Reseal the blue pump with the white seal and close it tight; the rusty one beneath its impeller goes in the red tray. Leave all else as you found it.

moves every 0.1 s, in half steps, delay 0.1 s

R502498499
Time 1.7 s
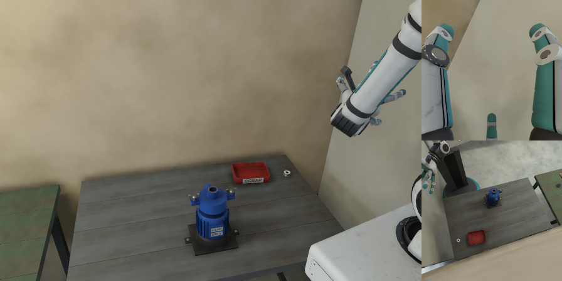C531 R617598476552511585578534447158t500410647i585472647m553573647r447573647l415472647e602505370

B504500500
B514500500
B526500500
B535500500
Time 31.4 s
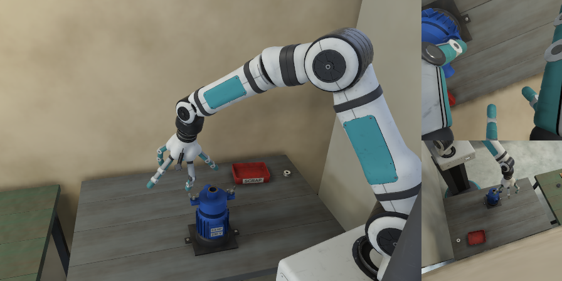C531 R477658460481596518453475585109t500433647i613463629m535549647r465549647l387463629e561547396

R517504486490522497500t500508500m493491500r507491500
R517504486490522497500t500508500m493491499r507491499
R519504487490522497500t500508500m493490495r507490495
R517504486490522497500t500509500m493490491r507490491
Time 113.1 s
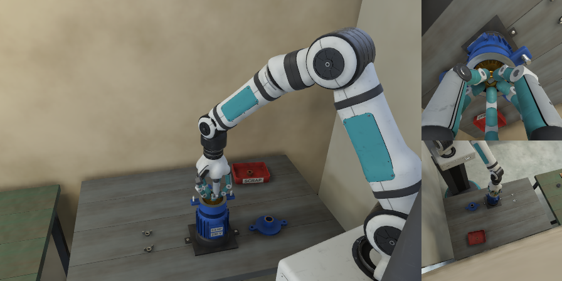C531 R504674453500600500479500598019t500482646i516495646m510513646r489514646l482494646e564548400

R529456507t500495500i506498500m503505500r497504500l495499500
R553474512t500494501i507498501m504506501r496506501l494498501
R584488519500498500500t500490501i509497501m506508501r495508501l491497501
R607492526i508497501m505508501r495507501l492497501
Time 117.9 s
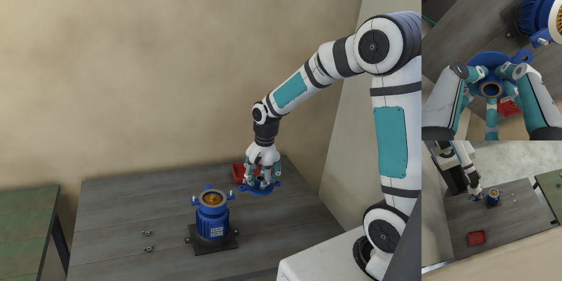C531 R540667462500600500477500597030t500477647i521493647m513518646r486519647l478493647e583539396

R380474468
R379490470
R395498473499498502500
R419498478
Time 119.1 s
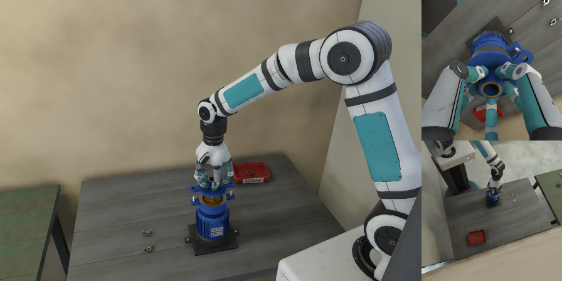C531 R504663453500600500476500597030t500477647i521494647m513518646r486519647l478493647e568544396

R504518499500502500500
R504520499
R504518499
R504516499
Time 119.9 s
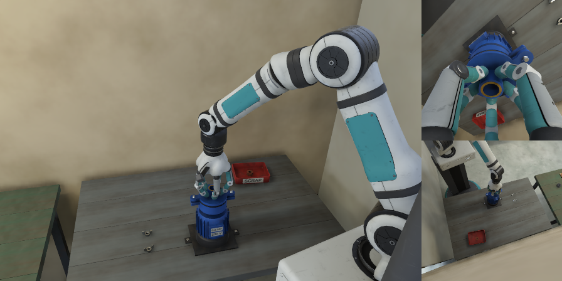C531 R504673453500600500477500597029t500477647i520493647m513518646r486519647l478493647e564547400

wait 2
R502500499t500509496i488504494m492491494r508489494l512503494
R502498499t500499500i499500500m499500500r500499500l501500500
Ri501500500m500501500r500501500l499500500
R502498499m500501500
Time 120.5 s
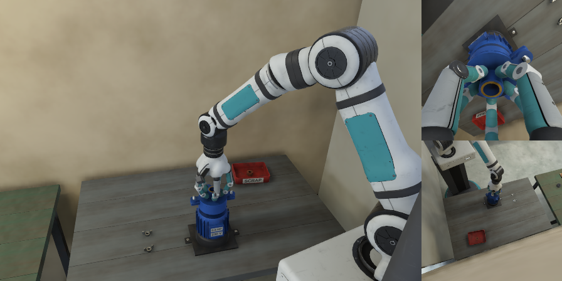C531 R504673453500600500477500597032t500476647i522493647m514519647r485519648l477493647e564547400

R502492499t500500499i500500499m500500499r500500499l500500499
R502482499t500499499i501500499m500501499r500500499l500500499
R499468498t500495499i505498499m503504499r497504499l496498499
R493458496t500493500i507497500m504506500r496506499l494498500
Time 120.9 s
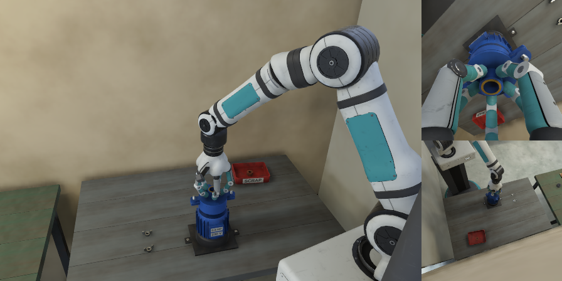C531 R504671453500600500477500597035t500474646i523493647m514520646r485521647l475492647e565547399

R485454495t500496500i505498500m503504500l494497500
R481456494500498500500r499502499l497499500
R485466494t500501500r501500500l501500500
R491476495r501499500
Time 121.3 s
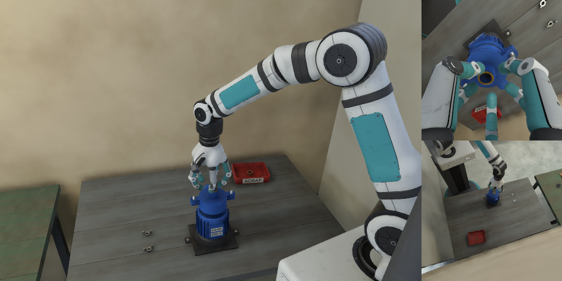C531 R500662452500600500476500597046t500469646i528490646m518525646r481526646l470490646e566545397

hold
hold
hold
Rt500497501i505499502m502502501r498502501l496499502
Rt500483505i517495504m510514505r490513505l483494504
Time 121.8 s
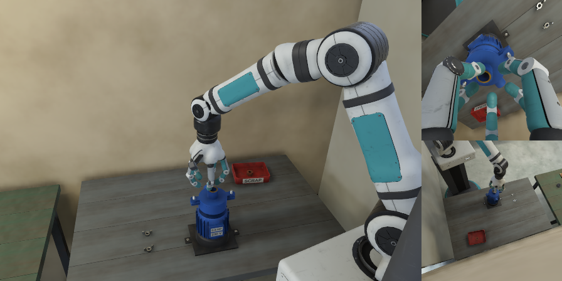C531 R500661452500600500476500597044t500470646i528490646m518525646r482525646l472491646e567544396

Rt500464505i557482500m523531505r478531505l443482500
Rt500449500i565479492m529539501r471541500l434479492
Rt500460497i560481483m526536496r474536496l440481483
Rt500474495i537488480l463488480
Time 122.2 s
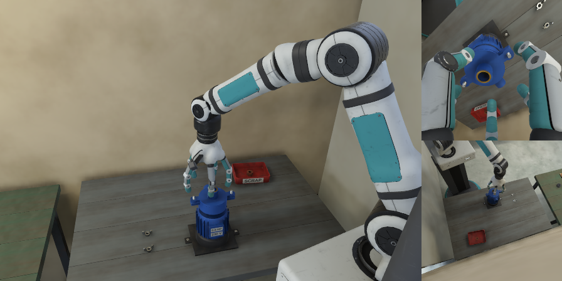C531 R500661452500600500476500597110t500436652i574476651m537550652r464551652l426476651e567544396

Ri519494486r492510496
Ri509497492l490497492
Rt500498499i507498494r499501499l495498495
Ri507498494
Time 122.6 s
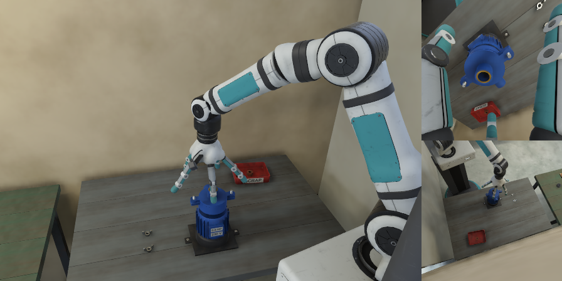C531 R500661452500600500476500597158t500411647i607465634m552572647r447572647l390464632e567544396

R496498499t500506500i504498496m498497500r502497500
R485498500t500510500m496495500r504495500
R466498500t500512500m495492500r506492500
R443496502t500510500m494492500r506492500
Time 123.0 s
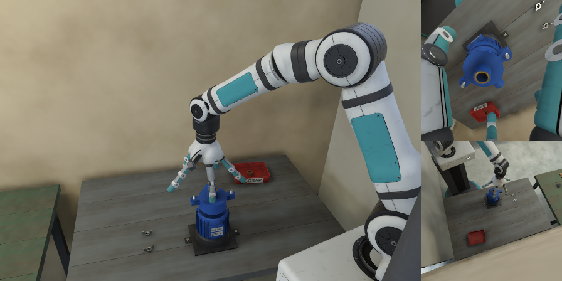C531 R498661452500600500476500597155t500416647i612463629m550570647r449570647l391465633e566545396

R424498502t500507500m494492500r506491500
R412498503t500505500m494492500r506491500
R408498502t500504499m494492499r506491499
R407498504t500505500m494492500r506491500
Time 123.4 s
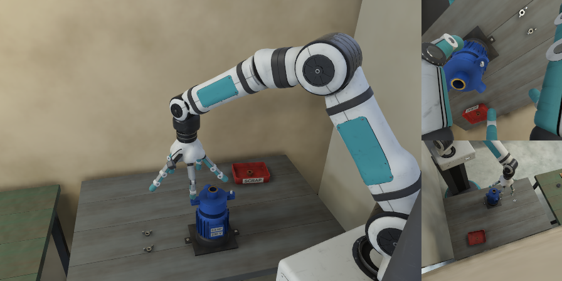C531 R482661452500600500476500597131t500427647i613463629m543560647r457559647l392465633e556551399

R409502504t500506500m494492500r507491500
R410512502t500507500m494491500r507491500
R416528502t500508500m493491500r507491500
R429550502t500508500m493491500r507491500
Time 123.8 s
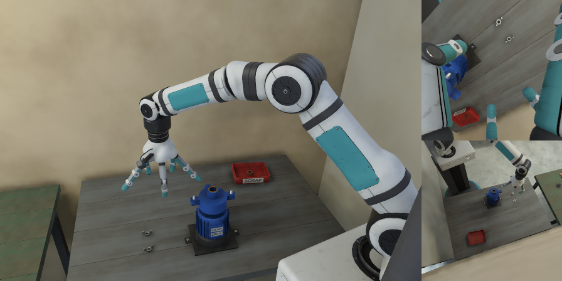C531 R460663453500600500476500597106t500435647i613463629m535549647r466547647l392465633e540567404

R448568501t500508500m493491500r507491500
R466582500t500508500m493490499r507490497
R481588501t500508500m493490495r507490493
R492592500t500509500m493490491r507491490
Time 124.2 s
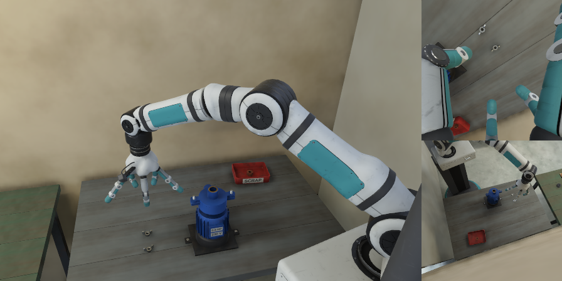C531 R449676454500600500476500597085t500443647i613463629m528539647r473538646l392465633e533578406

R498590499t500510500m494491489r506492489
R500582500t500511496m494492490r506492492
R501566498t500511492m494492494r506492496
R501544498t500511488m494491497r506491498
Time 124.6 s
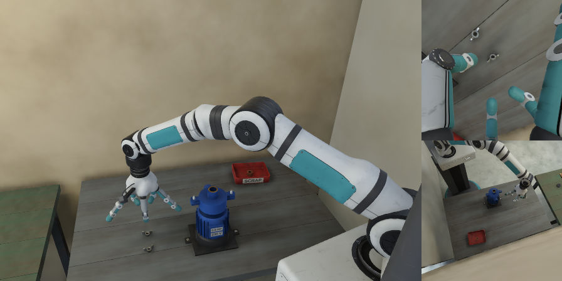C531 R448695454500600500476500597058t500455646i613463629m520527635r481527634l392465633e528588409

R502522499t500511489m496494499r503495499
Rt500511494m497495500r503496500
R504500499t500509497m498497500r502498500
Rt500507499
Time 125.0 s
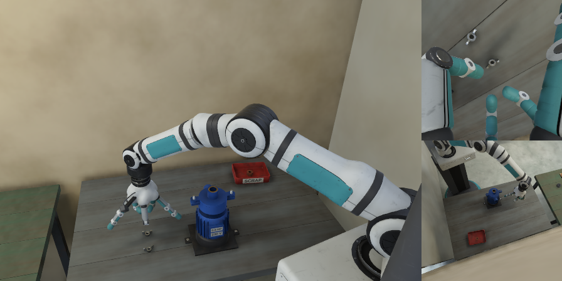C531 R448702454500600500476500597036t500470633i613463629m514519633r486519633l392465633e527592409

R502498499500498500500t500505500
Rt500498500m499499499r501499499
Rt500500498i498501502m497497498r502497498l497499497
R502502499500502500500t500501499i500501500m499499499r500499499l496499496
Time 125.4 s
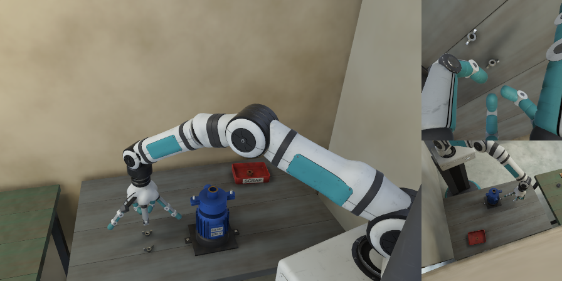C531 R448702454500600500475500597029t500475633i613463629m513517632r488517632l392465633e527592409

R502510501t500506498i497501502m498498499r501498499l497499497
R502524501500504500500t500507498i494502505m498497498r502497498l501500501
R500540500500506500500i494502505l504501503
R501556498500506500500t500499502i503499497m502502502r499502502l496499496
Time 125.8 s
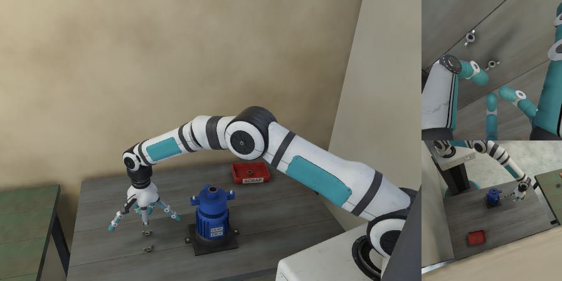C531 R447706454500600500478500597021t500481630i609465633m510514631r489515630l393465634e526596410

R501566498502506501500t500497503l495499496
R502564499l493498494
R502550501
R504534501499500502500t500503500m498497500r502497500
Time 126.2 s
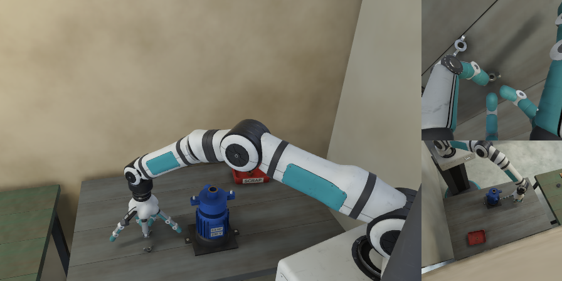C531 R447718454500600500481500598025t500479632i612464630m512517633r488517633l389464631e524603411

R504522499t500505500m497496500r503496500
R502514499t500505500m497496500r503496500
Rt500505500m497496500r503496500
Rt500505500m497496500r503496500
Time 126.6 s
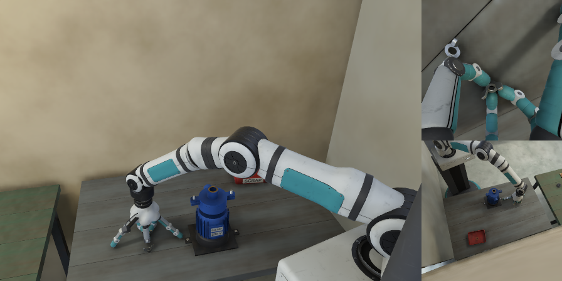C531 R447724454500600500481500598016t500484632i613463629m509513633r491513633l387463629e523608411

Rt500501500m497496500r501498500
Rt500501499i500500501m499499499r501499499
Rt500503497i498501502m498498497r502497497l503501503
Ri495502505m499498497r502498497l506502506
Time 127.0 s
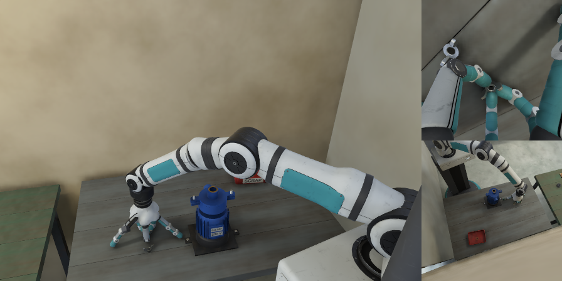C531 R447724454500600500481500598013t500485633i613463629m508511633r491512633l387463629e523608411

Rt500504498i493502506m498497498r502497498l507502506
Rt500504498i494502505l507502506
R504494499i495501504l506502505
R504484499
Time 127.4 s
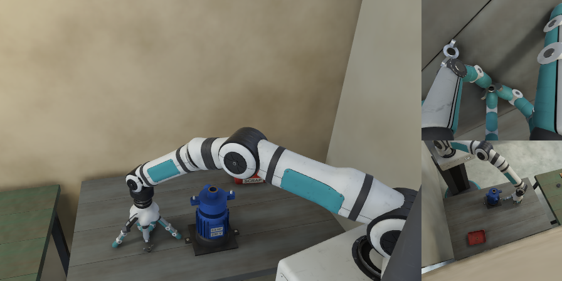C531 R447724454500600500481500598013t500486633i607466635m508512633r491512633l392465633e523608411

R504462499
R502434499
R502404499
R507382498
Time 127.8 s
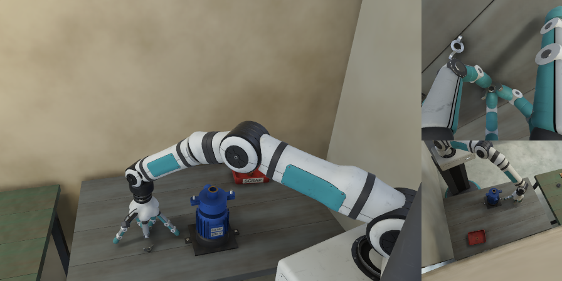C531 R447717454500600500481500598013t500486633i603466638m508512633r491512633l397467638e524602411

R509368498
R509360498
R516364501500498500500
R531374501500494500500
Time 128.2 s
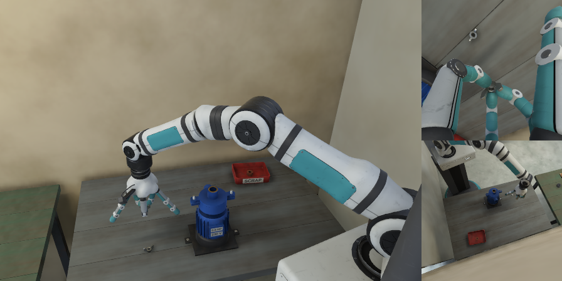C531 R448691454499600500481499598013t500486633i602466638m508512633r491512633l397467638e530585408

R556396500499490498500
R583422502499486498500
R608454503500482500500
R628480505500478500500
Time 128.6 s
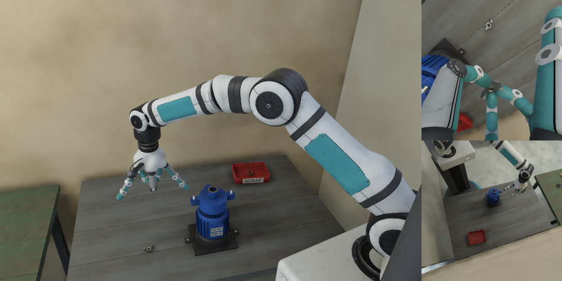C531 R459669454500600500474500597013t500486633i602466638m508512633r491512633l397467638e540567405

R639496504501478498500
R641502504501476498500
R639504504499476498500
R636504505499478498500
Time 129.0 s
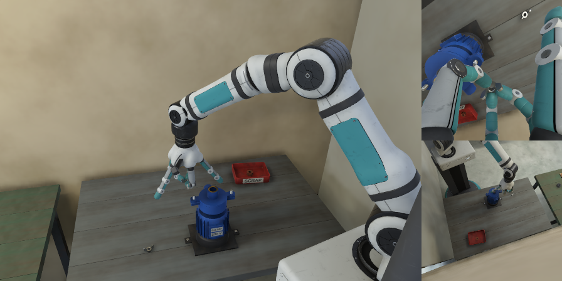C531 R487667455499600501458499591013t500486633i602466638m508512633r491512633l397467638e557552401

R624504504500480500500
R604502502500482500500
R577500502501486498500
R549500502501492498500
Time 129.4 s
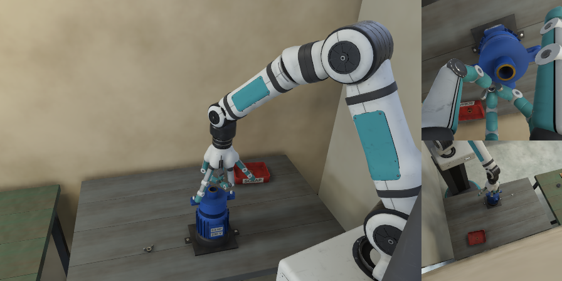C531 R513668456499600500445499583013t500486633i602466638m508512633r491512633l397467638e570544398

R527500500
hold
hold
hold
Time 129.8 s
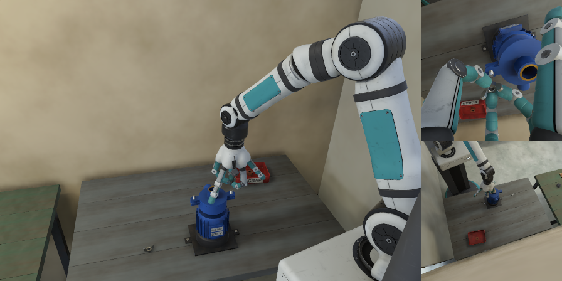C531 R519668457499600500442500581013t500486633i602466638m508512633r491512633l397467638e573542397

R502508499
R502518499500498500500
R502524501
R502526501
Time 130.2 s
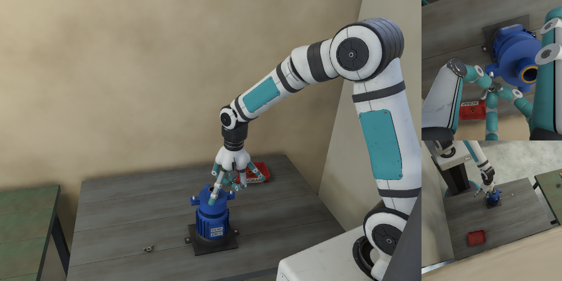C531 R519670457500600500441500581013t500486633i602466638m508512633r491512633l397467638e573543398

R502524499
R502518499
R502514499
R502510499
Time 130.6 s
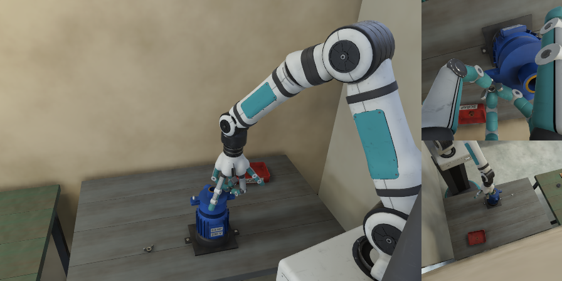C531 R519675457500600500441500581013t500486633i602466638m508512633r491512633l397467638e570544400

R502506499
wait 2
Rt500502499m499499499r501498499
Rt500500501m500499500r500499500
Rt500499500m500501500r500501500
Rm501501500r499501500
Rt500499499r499501500
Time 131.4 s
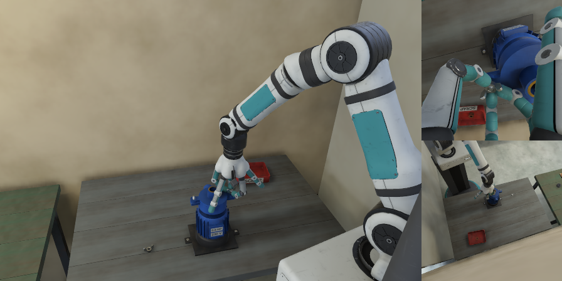C531 R519677457500600500441500581015t500484633i602466638m509512633r491513633l397467638e570545401

Rt500499500m501501500r499501500
Rt500495500m503504500r497504500l499500500
Rt500493500i505498496m504505500r497505500l495498496
Rt500495500i505499496
Rt500499500
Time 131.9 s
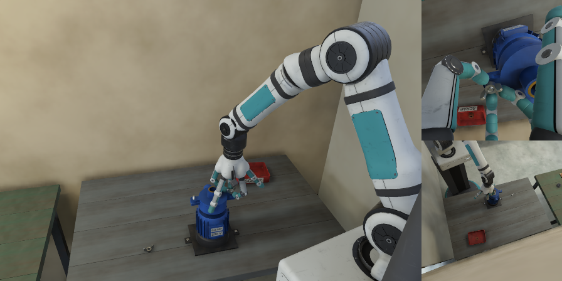C531 R519677457500600500441500581025t500478633i604466637m511516633r488516633l395466636e570545401

Ri505499496l496499496
Ri506498494l496499496
hold
Ri503499497l493498494
Ri502499498
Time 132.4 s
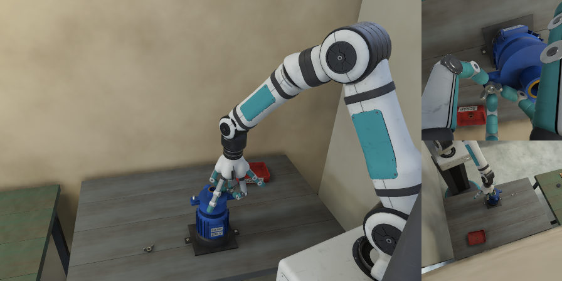C531 R519677457500600500441500581027t500479633i609464632m513517633r487518633l393465634e570545401

hold
R502492499i504499496l497499497
R502482499
R502470499
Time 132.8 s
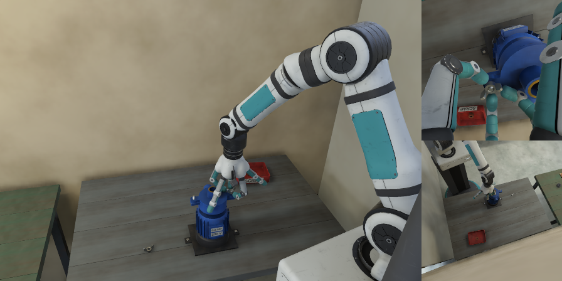C531 R519677457500600500441500581027t500479633i609464632m513517633r487518633l388464630e570545401

R502456499
R497456497500502500500
R485464495500504500500
R465478490498506499500
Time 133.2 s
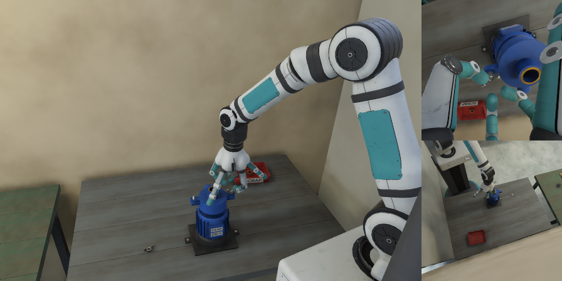C531 R519669456500600500442499581027t500479633i610465632m513517633r487518633l389464631e573543397

R442488483498508499500
R420494474500514500500
R399494468500518500500
R386494464500518500500
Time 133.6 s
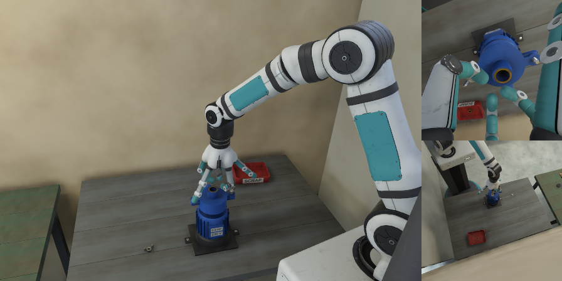C531 R507666453500600500447500585027t500479633i610465632m513517633r487518633l389464631e568544397

R380494462499520502500
R378494462499520502500
R377494463501520502500
R381504465501518502500
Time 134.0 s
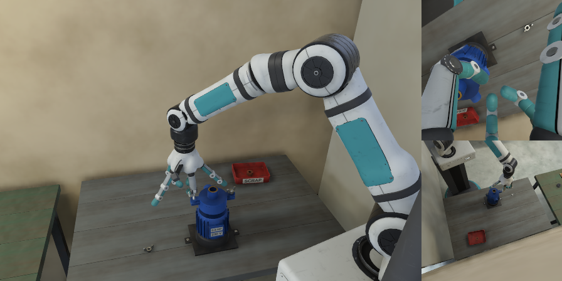C531 R481665445501600500460501592027t500479633i610465632m513517633r487518633l389464631e555551397

R393518466499518502500
R414542472499514502500
R437568479499510502500
R462592487499506502500
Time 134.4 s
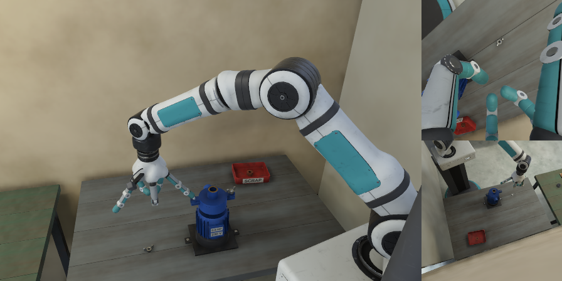C531 R456672438501600500473500596027t500479633i610465632m513517633r487518633l389464631e537566398

R483608495
R496606499501502502500
R502590499
R504564499
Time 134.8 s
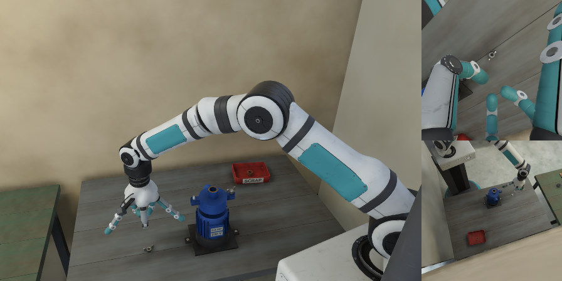C531 R451691437501600500476500597027t500479633i610465632m513518633r488518633l389464631e531576400

R504540499
R504520499
hold
hold
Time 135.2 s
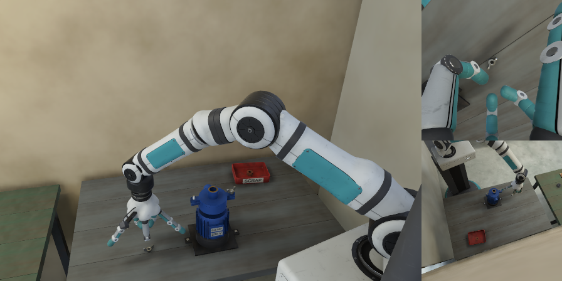C531 R452702437500600500476500597027t500479633i610465632m513518633r488518633l389464631e528581401

hold
hold
R502506501500494500500
R502516501500488500500
R502534499500478500500
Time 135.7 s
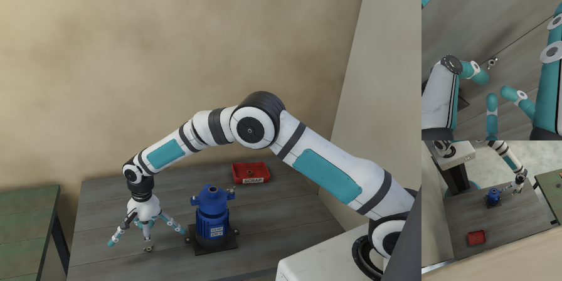C531 R452703437500600500473500596027t500479633i610465632m513518633r488518633l389464631e528582402

R502548499500470500500
R502562501500470500500
R502568501500474500500
R502560499499484502500
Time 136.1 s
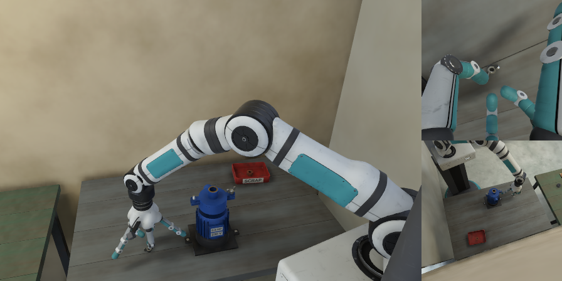C531 R452715437501600500454500589027t500479633i610465632m513518633r488518633l389464631e524591403

R502544499t500502500i503499497m499498500r501498500
R502528499t500505500m497496500r503495500
R502518499t500505500m497496500
R502510499t500505500m497496500r503495500
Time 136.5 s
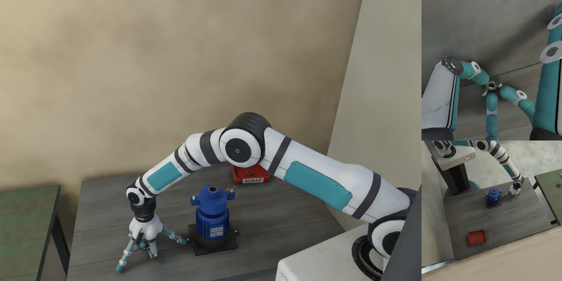C531 R451723437500600500450500587024t500481633i610465632m512516633r488516633l389464631e523595404

Rt500505500m497496500r503496500
Rt500505500m497496500r503496500
Rt500501500m500499500r501500500
Rt500502498i502499498m499498498r502498498l499500499
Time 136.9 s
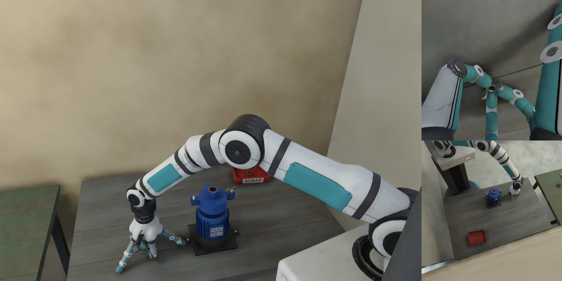C531 R451724437500600500450500587013t500486633i610465632m509512633r491512633l389464631e523596404

Rt500503497i499500501m498497497r502497497l503501502
Ri496501503l505501504
Ri495502504m498498498r502498498l506501505
R504498499i495502504l505501504
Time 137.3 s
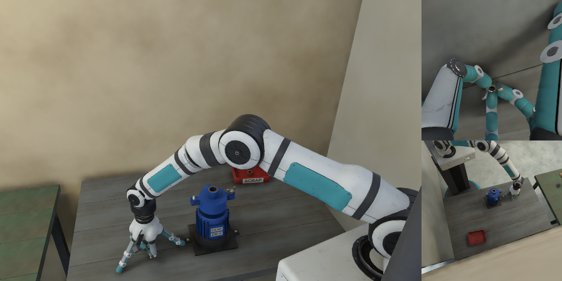C531 R451724437500600500450500587013t500486632i608465634m509512632r491512632l392465634e523596404

R504490499i494502505
R502474499
R502446499i494502504l504501503
R502420499i498500501r501497498l503501502
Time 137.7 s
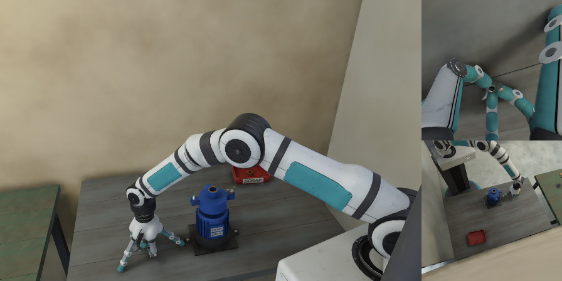C531 R451722437500600500450500587013t500486632i604467637m508512632r491512632l396466637e523594404

R502392499
R502372499i497501502m499498499l502501501
R502360499l503501502
R506360502501502498500
